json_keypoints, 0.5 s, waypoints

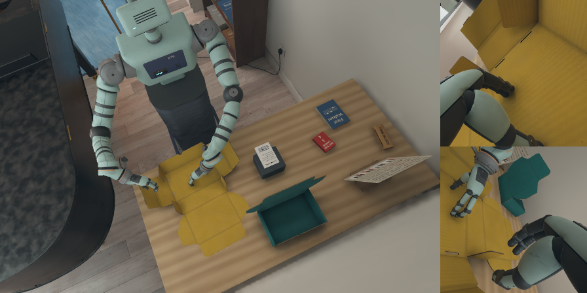R 586 -265 157, 31 9 -95, 52 82 24, 36, tips 13 16 105, 17 67 106, 4 62 106. L 577 -61 14, 1 -2 -100, -23 97 -2, 79, tips 13 5 104, 17 -86 105, 4 -86 105. Base. Camera 1002 30 1250, -40 5 -92, 36 93 -11
{"right": {"points": [548.4, -275.8, 270.7, 571.1, -288.4, 150.3, 600.2, -242.4, 164.0], "thumb": [13.0, 15.7, 104.6], "index": [17.5, 66.5, 105.7], "middle": [3.9, 62.5, 105.5]}, "left": {"points": [575.6, -58.8, 133.5, 565.9, -12.8, 12.6, 588.7, -108.7, 14.4], "thumb": [12.7, 5.0, 103.8], "index": [17.3, -86.3, 105.2], "middle": [3.6, -86.1, 104.9]}, "base": [0.0, 0.0, 0.000]}

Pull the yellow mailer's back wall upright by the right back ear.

{"right": {"points": [555.2, -260.3, 260.4, 587.2, -273.6, 143.6, 595.8, -233.5, 148.7], "thumb": [13.0, 21.8, 104.1], "index": [17.6, 56.7, 105.2], "middle": [3.5, 57.8, 105.0]}, "left": {"points": [575.0, -57.3, 121.2, 565.0, -12.0, 0.3, 587.5, -106.7, 2.2], "thumb": [14.8, 3.6, 103.7], "index": [17.2, -86.2, 105.2], "middle": [2.7, -87.1, 105.9]}}
